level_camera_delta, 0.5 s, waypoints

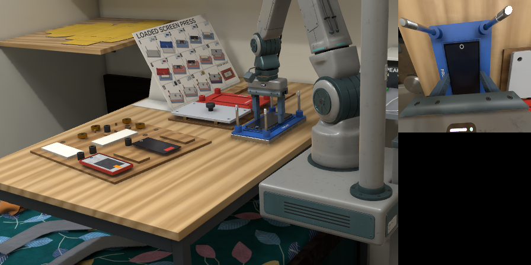R 169 581 1776, 1 100 -1, -81 1 59, 71. Base. Camera 1461, -2 33 94, 100 7 0

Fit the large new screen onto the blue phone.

R500501501500500500514 B500500500
